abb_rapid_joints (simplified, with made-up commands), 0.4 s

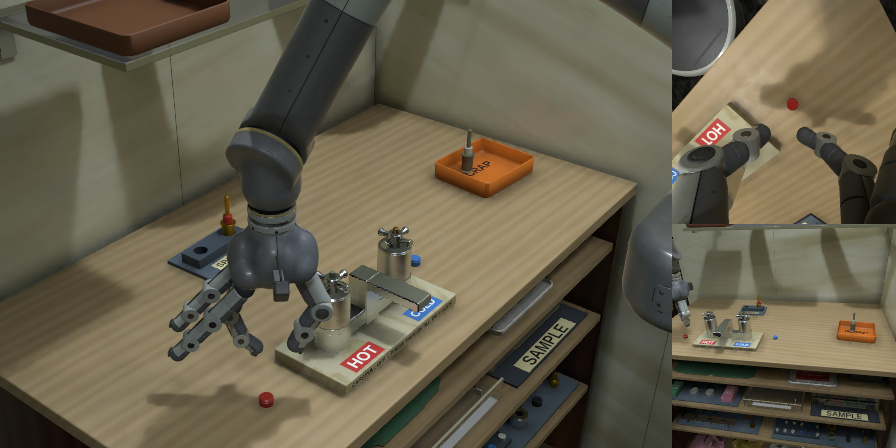R joints -19 55 0 98 -7 30 -34, 585 179 97, 1 1 -100, 72 70 1, 30, tips 0 -28 176, 30 124 157, 0 26 178, -30 125 157. Torso joints 909. Camera -88 923 860, 53 -68 -51, -79 -61 0
MoveAbsJ [-18.9,54.6,-0.3,98.4,-7.0,30.5,-33.9], v10, fine, tool0;
g_MoveTo 30.4;
Set_thumb [0.0,-28.2,176.0];
Set_index [30.3,124.3,157.5];
Set_middle [0.0,25.5,178.2];
Set_ring [-30.3,124.8,156.9];
Set_torso [908.8];

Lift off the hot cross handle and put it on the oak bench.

MoveAbsJ [-11.4,45.7,0.4,104.4,-9.1,34.5,-41.0], v300, fine, tool0;
g_MoveTo 30.3;
Set_index [30.3,123.9,158.1];
Set_middle [0.0,25.4,178.2];
Set_ring [-30.3,123.9,157.5];
